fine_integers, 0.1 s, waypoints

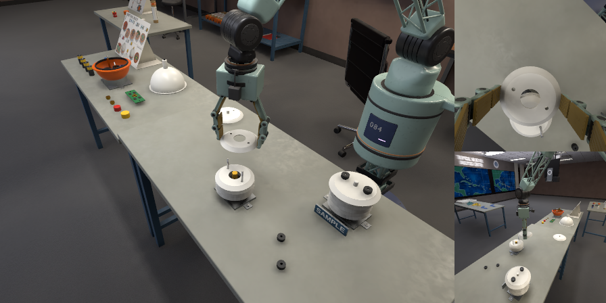R 787 -140 173, -2 -2 -100, -56 83 0, 124. Camera 1276 478 729, -46 -64 -61, -81 58 -1
78734,-14033,17332,9137,-29858,165,12427

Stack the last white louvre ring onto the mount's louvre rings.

84710,-8468,16132,6373,-30755,111,11964
